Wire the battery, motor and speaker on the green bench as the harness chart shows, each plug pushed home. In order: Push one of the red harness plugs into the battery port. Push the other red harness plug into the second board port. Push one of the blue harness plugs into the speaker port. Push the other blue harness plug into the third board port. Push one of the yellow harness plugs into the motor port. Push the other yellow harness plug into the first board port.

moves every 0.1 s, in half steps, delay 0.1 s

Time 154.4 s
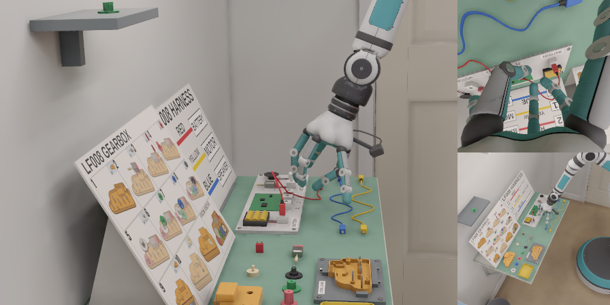C514 R538611628461592495414462467024t500480647i612464629m512517646r488516647l387464629e613465638

R513502563528448471500
R510500559532450470500
R509500555536450471500
R510502553538450471500
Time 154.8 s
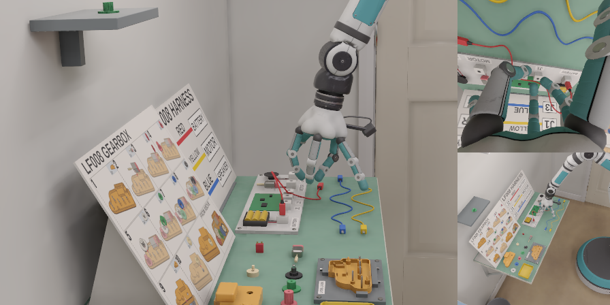C514 R541612641483598504428490431024t500480647i612464629m512517646r488516647l387464629e611468641

R510502551540452470500
R510502551544456469500
R512504551547456471500
R512506553547460471500
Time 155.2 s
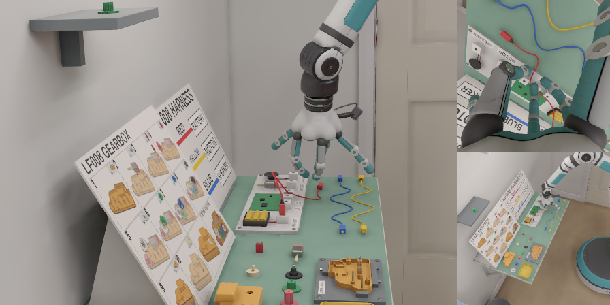C514 R544613654501594534463532413024t500480647i612464629m512517646r488516647l387464629e608475638

R513506555545464471500
R514510558542470476500
R513514556533478482500
R512522542518490490500
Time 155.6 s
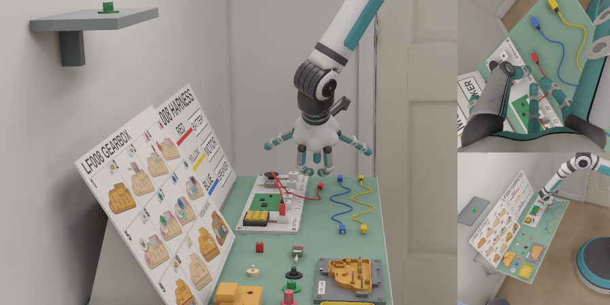C514 R546614667506580560490561421024t500480647i612464629m512517646r488516647l387464629e604483636

R508522525
R504514509
R502504501
hold
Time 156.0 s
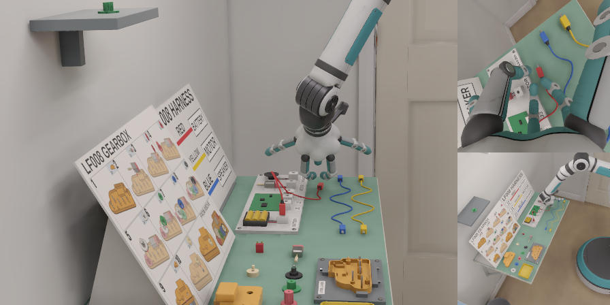C514 R547618671507578562492563423024t500480647i612464629m512517646r488516647l387464629e603486637

hold
hold
R502508501498508500500
R505518503496518501500
R505526503494522501500
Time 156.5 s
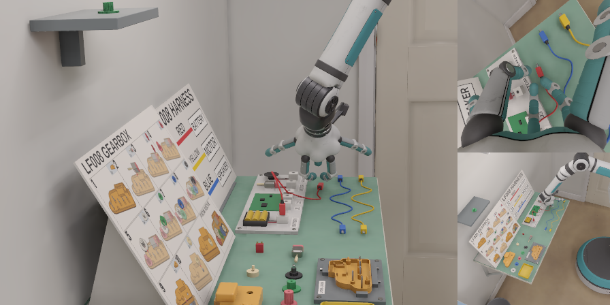C514 R548619670509578561489562422024t500480647i612464629m512517646r488516647l387464629e602489638

R505526503496520501500
R503524503498512500500
R502518501
R502512501
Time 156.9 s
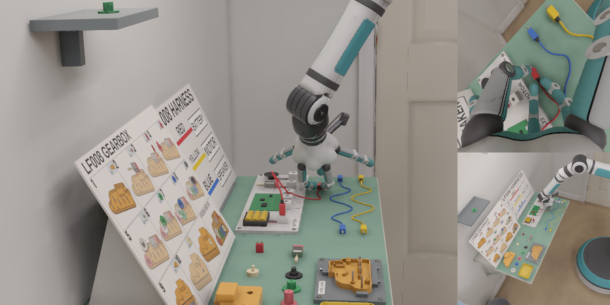C514 R548625671516580558479560423024t500480647i612464629m512517646r488516647l387464629e600494639

R502508501t500502500m499499500r501499500
R500506502t500505500m497497501r502497501
R500506502t500505500m496495501r502497501
Rt500505500m498498501r502497501
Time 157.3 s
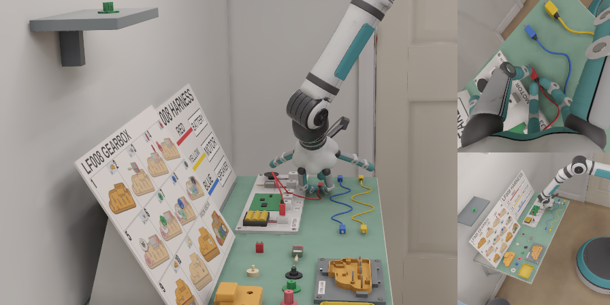C514 R548626671516580558479560423015t500484647i612464629m510512646r491512646l387464629e600495639

R503504503t500505500m497497501r502497501
R503504503t500503498i500500501m498499499r502499499l501500501
R503504503t500506497i497501503m496497498r504497498l504501504
Rt500506497i494502505m496497497r504497497l506502505
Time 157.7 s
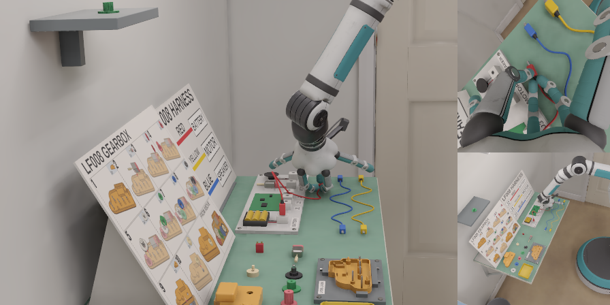C514 R548627671516580558479560423006t500489645i612464630m509508646r492508646l388464630e600496639

Ri494502505m496498498l506502505
Ri494502505l506502505
Rt500502499i494502505l506502505
R502496501i494502505l506502505
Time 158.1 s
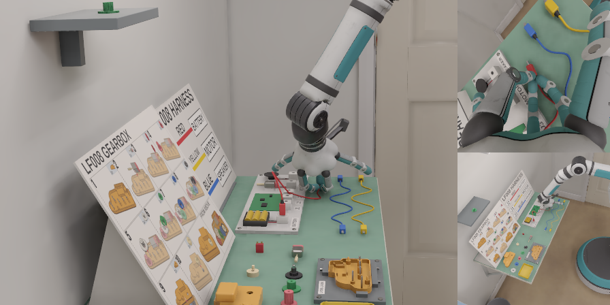C514 R548627671516580558479560423004t500492645i606466635m508507645r492507645l394466635e600496639

R502490501i494502504
R502482501i495501503
R502478501l500500499
R500476502i497501502m496499499l499500499
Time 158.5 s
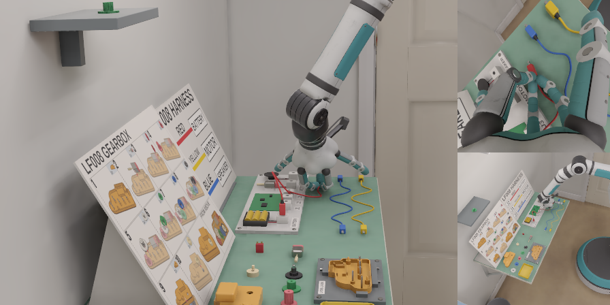C514 R548624671516580558480560423002t500493644i599468640m508507645r493507645l400468640e601493639

R500478502l500500499
Rl504501502
hold
Rr504499499
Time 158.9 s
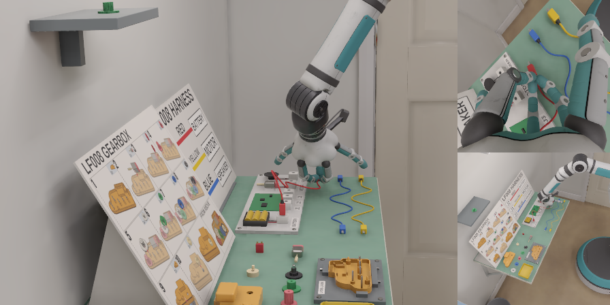C514 R548621671516580558480560423002t500493644i597469641m508507645r492507645l401468640e601491639

hold
R502496501
R502488500t500495503i506498496m499503501r501503501l495498497
R500482498497502503500i515495488l484495488
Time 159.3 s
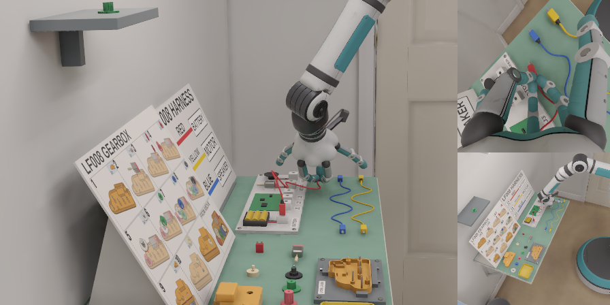C514 R548621671516580558479560423003t500493644i597469641m508507646r492507646l402468640e601490639

R497478495488510511500i515495489m498503501
R496476493480520521500t500499501i511496491r502501501l490497492
R493476489474526529500m497500500l496499496
R492478483468530532500r503500500
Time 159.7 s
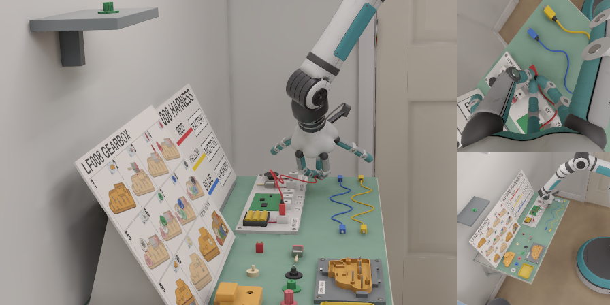C514 R547617669512587549466550420009t500489647i612464630m508510647r492510648l388464630e604482642

R490482482467534532500
R490486482468536532500m497499499r503499499
R492490481468536532500
R491490479471538534500m496498498r504499498l500500501
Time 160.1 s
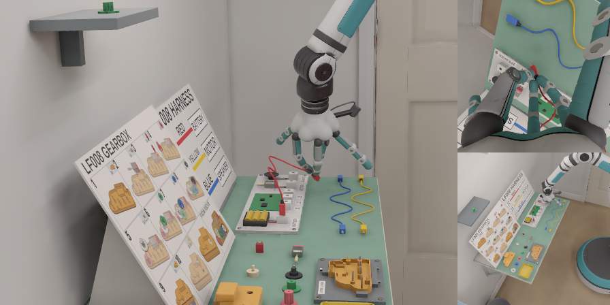C514 R544614663497597523435516426008t500489647i612463629m508510648r492510648l388464629e608472647

R492490481471540534500
R491490479472540531500r504499498l500500501
R491492479474540531500r504499498
R491492479475540533500
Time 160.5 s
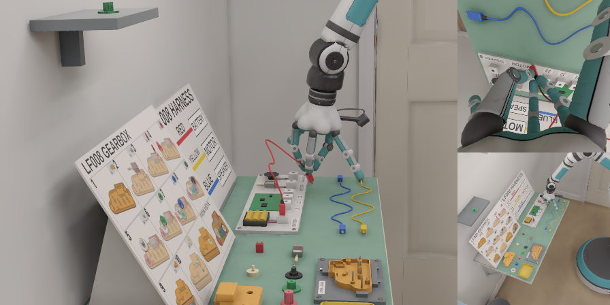C514 R541613659481598509417489445007t500489647i612463629m507509647r493509647l387464629e612467650

R493494477477542532500m496498498l499500499
R490492476479542532500r504499498
R489492472479542534500l498499498
R489492470482540535500
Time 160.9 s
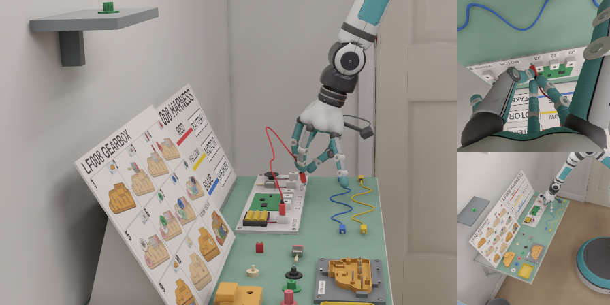C514 R538611654460592503411462477007t500489647i612463629m507509647r493509647l389464631e613465649

R486492466485540534500m496499498r505499498
R484494465487536532500
R480500468490528527500
R479504472494518518500m495499498
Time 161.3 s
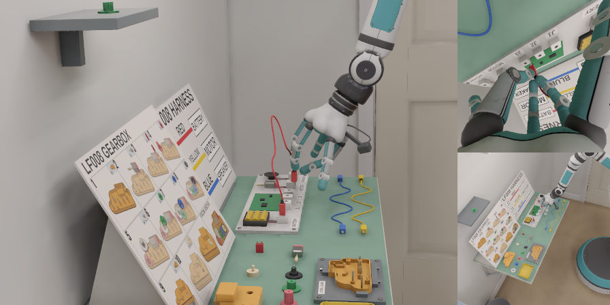C514 R533610646439579508422439508006t500489647i612463629m507509646r493509647l387463629e612467643

R482506484498508509500
R486508493
Rr505499498
hold
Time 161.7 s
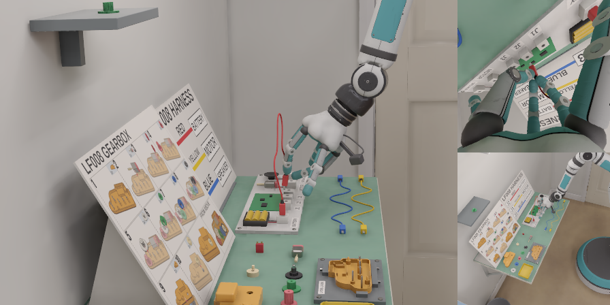C514 R530611644436577510424436512006t500489647i612463629m507509646r493509647l387463629e610470640

R502498501r506499498
hold
R502500501500500498500
R503500503498500492500r506500498
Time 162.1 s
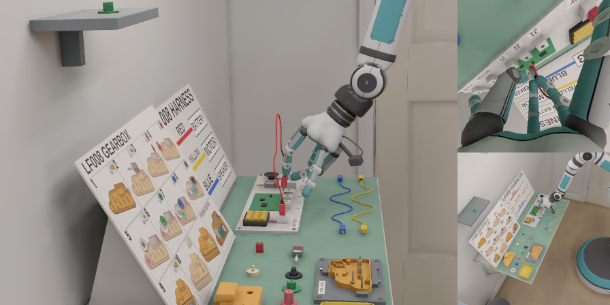C514 R530612644437577510423437512006t500489647i612463629m507509646r493509647l387463629e610470640

R503498503497500488500m495500498
R502498501498500484500
R504498501499500486500
R502500500498500492500
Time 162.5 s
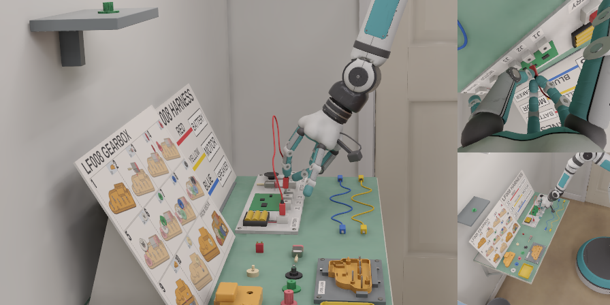C514 R531612644445583509418445512006t500489647i612463629m507509646r494509647l387463629e611469641

R502504501m494499499
R502506501
R502506501
R502506500m494499498
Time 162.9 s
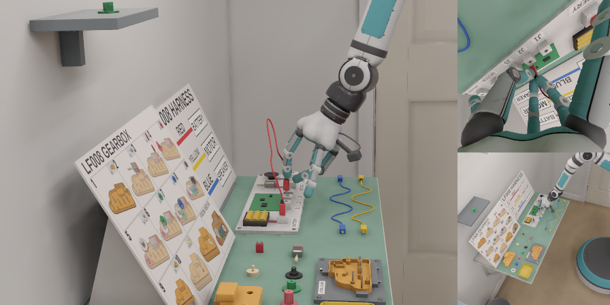C514 R531613644446584508417445513006t500489647i612463629m507509647r493509647l387463629e610469641

R502506500r506499498
R504506499
R504510499
R506512499
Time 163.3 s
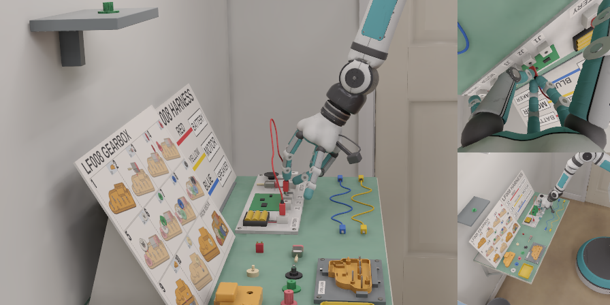C514 R531614644445583509418444513008t500489647i612463629m507510647r493510647l387463629e610470641

R506514501m494498497
R508516500r506496497
R511518502m493496496r506495496
R511516502m493495495r507493495
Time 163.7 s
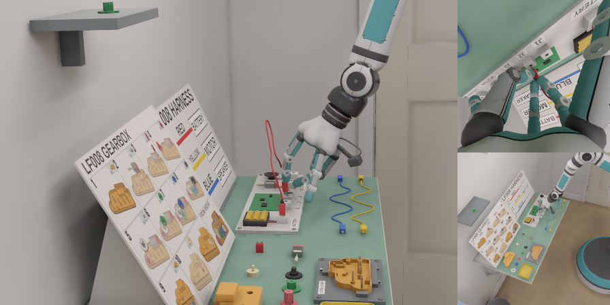C514 R531615643444583509418444513011t500489647i612463629m508512648r493513648l387463629e609471641

R511520502m492494495
R510524500m492493494r507491495
R510528500m491491494r507489494
R511528502m490490493r506488494
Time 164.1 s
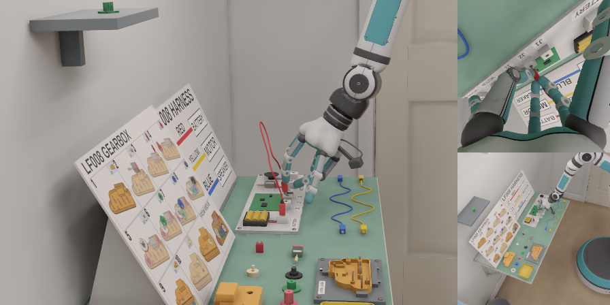C514 R531616643443582509419442512015t500489647i612463629m510515649r495517649l387463629e609472640

Rm489488492r507486493
Rm487487491r507485492
Rm487486490r507483492
Rm486485489r507482491
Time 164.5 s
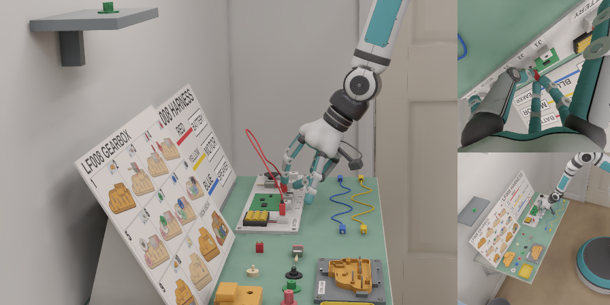C514 R531616643443581509419442512015t500489647i612463629m511514649r495517648l387463629e609472640

R513522503m485484489r507481491
R509510504m483484488r506481490
R504496507m482485488r506480490
R502492508m482487488r504481490
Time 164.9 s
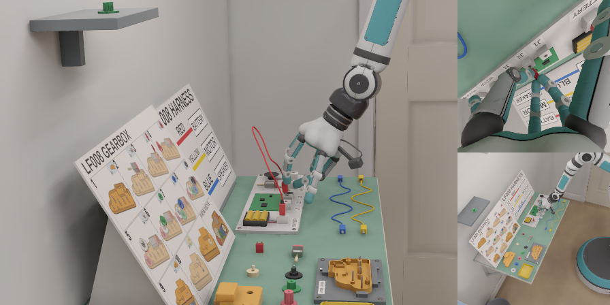C514 R531615643445583509418444512000t500489647i612463629m505501643r494504645l387463629e609471640

R502494508r506486491
R499486504m498505501r502501499
R501480504m501508504r500505502
Rm502509505r500506503
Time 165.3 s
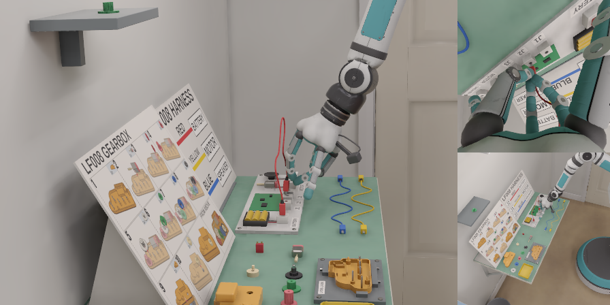C514 R531612644446583508418445513002t500488647i612463629m504503644r491505646l387463629e611469641

R502494501m502507504r501504502
Rm502505502r502503500
Rr503502500
hold
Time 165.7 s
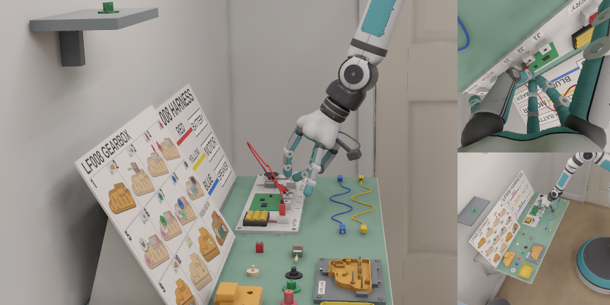C514 R531612644446584508417445513006t500489647i612463629m507508646r492508647l387463629e611469641

hold
hold
Rm499500500
hold
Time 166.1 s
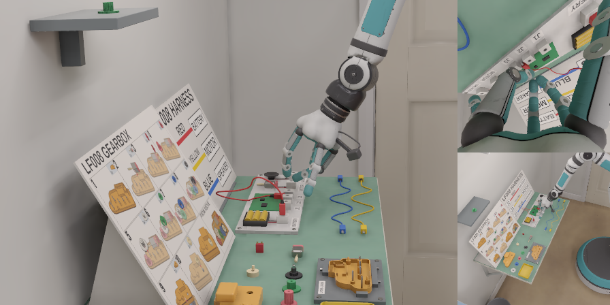C514 R531612644446584508417445513007t500489647i612463629m507509647r493509647l387463629e611469641

hold
hold
hold
hold
R497498503498500499500t500497500m501502500r499502500
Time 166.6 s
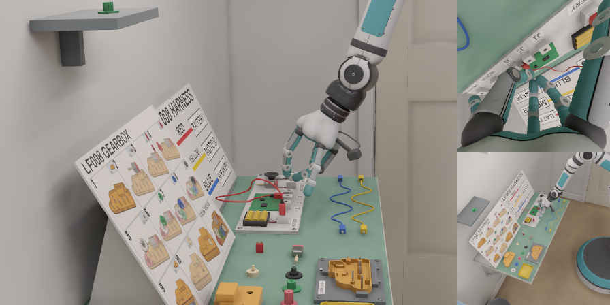C514 R531612644446584508417445513007t500489647i612463629m507509647r493509647l387463629e611469641

R491496506495500495500t500494500m503505500r497505500
R483494508489500488500t500490500m505508500r495508500
R476494510483498481500t500491500m505508500r494508500
R470494511482498475500m504506500
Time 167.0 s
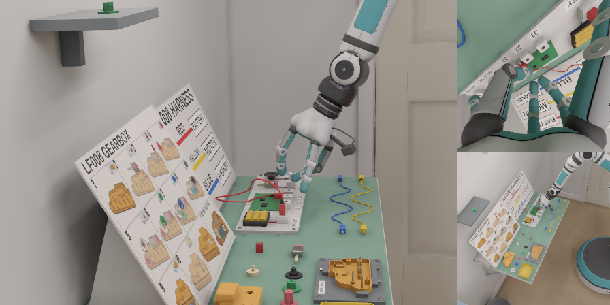C514 R526612645455589500412455517025t500479647i612463629m512516646r488516647l387463629e610469644

R470496511483498471500t500497500
R470496511488496468500
R470496511494496466500
R470498511498496466500
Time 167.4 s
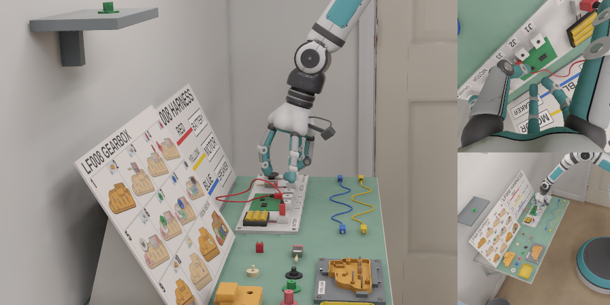C514 R521611647474596493405475517030t500477647i612463629m513518647r486518647l387463629e607476648

R469502509502496467500
R469502509508498471500
R473502506511498475500
R481502505508500484500
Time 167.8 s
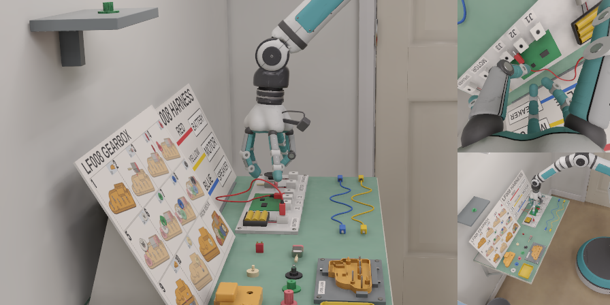C514 R515612649496600497401496515030t500477647i612463629m513518647r486518647l387463629e601491648

R488502503506500490500
R495500503
hold
hold
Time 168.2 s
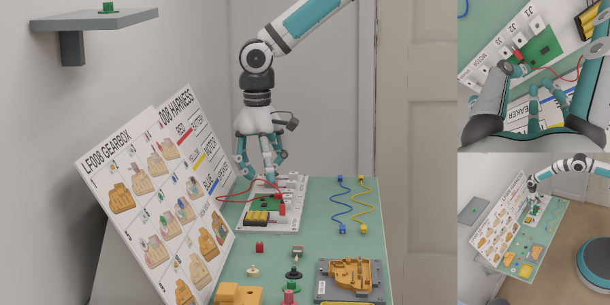C514 R513613649500600500401500515030t500477647i612463629m513518647r486518647l387463629e600496647

hold
R500500498t500501500m499499500r501499500
R497502495
R492506492500502500500
R485508487498504500500
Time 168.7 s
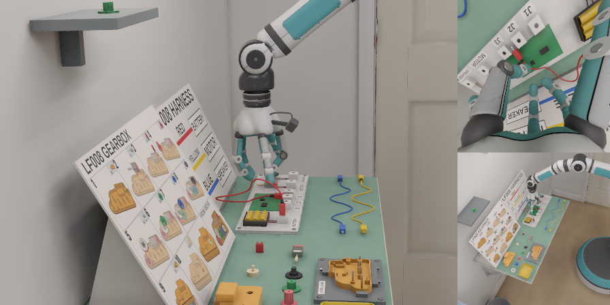C514 R512613649500600500401500515028t500478647i612463629m513518647r487518647l387463629e599498647

R482512486496506501500
R480512484496506501500
R480514484498506500500
R480516486498506500500
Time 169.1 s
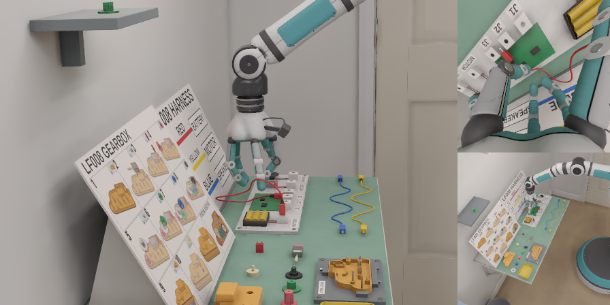C514 R508616645500600498402501519027t500478647i612463629m513517647r487518647l387463629e598507646

R483518490
R486518493499502502500
R491514498
R496508501
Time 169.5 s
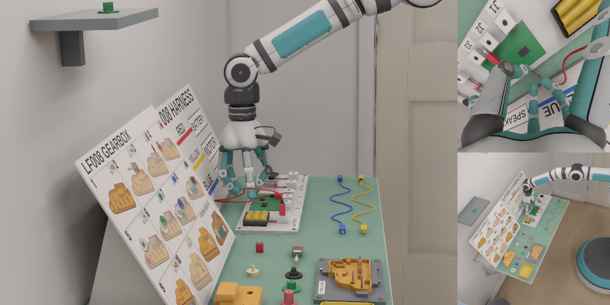C514 R504621643500600497402500522027t500478647i612463629m513517647r487518647l387463629e598517645

hold
R502500501i501501500
hold
hold
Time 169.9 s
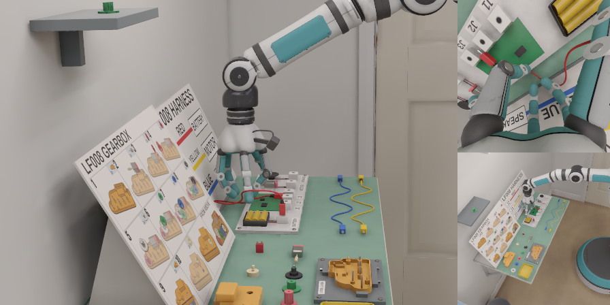C514 R503621643499600497402500522027t500478647i614463628m513517647r487518647l387463629e598518645

hold
hold
R502498501500494500500
R502500501500488500500i501499498
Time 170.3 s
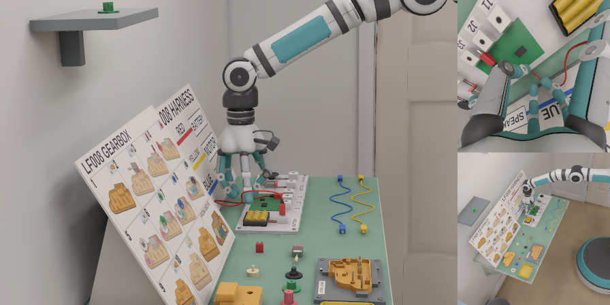C514 R503621643499600497402500519027t500478647i612464630m513517647r487518647l387463629e598518645

R502502501500480500500
R503502503500476500500i502499498
R503504503500476502500i504499496
R502508501500480502500i504499496
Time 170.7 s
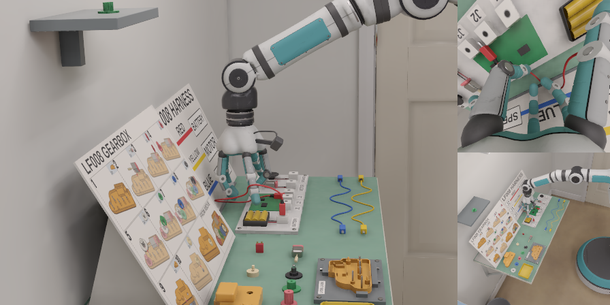C514 R503622644500600497400500504027t500478647i612464630m513517647r487518647l387463629e598520645

R502510501i502499498
R502510501
R502506501
R504502501i500500499
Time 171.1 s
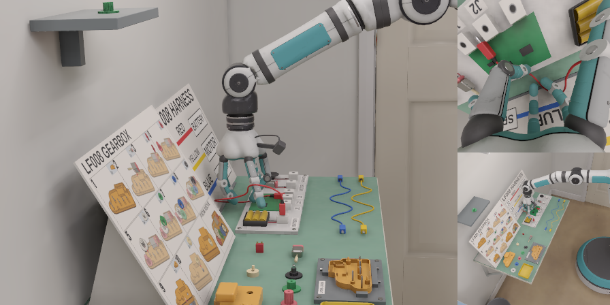C514 R503625644500600497400500500027t500478647i613463629m513517647r487518647l387463629e598523645

R504500501
hold
hold
Ri500500501
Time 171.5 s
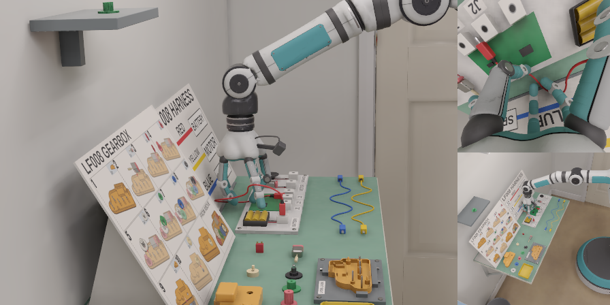C514 R503625644500600497400500500027t500478647i612463629m513517647r487518647l387463629e598523645

hold
R504500499i500500501
hold
hold
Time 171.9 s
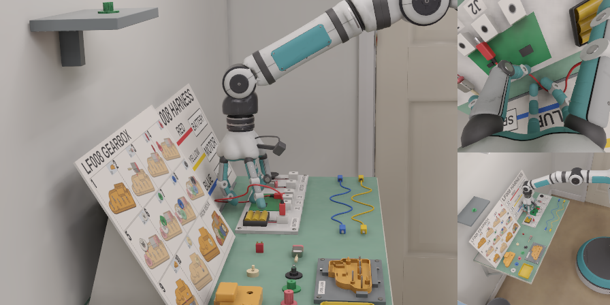C514 R503625644500600497400500500027t500479647i612463630m513517647r487518647l387463629e598523645

Ri501500499
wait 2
Rt500503500m498497500r503496499
Rt500507500m496494500r504495499
R500500500t500510500m494492500
R498500500t500505500m497496500r503496500
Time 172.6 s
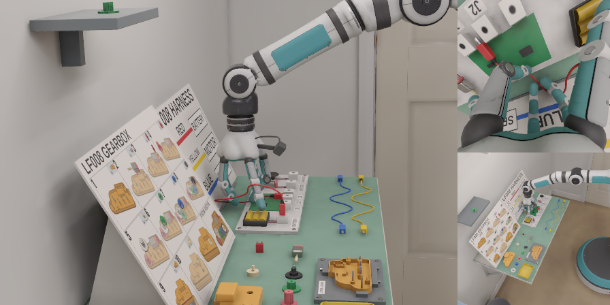C514 R503625643500600497400500500016t500485647i611464631m510513647r490514646l387463629e598524645

R499500502t500504500m497496499r503496500
R500500502
Rt500503499i501500499m498497499r501499499l501500501
Rt500506497i499500501m496495497r502497497l503501503
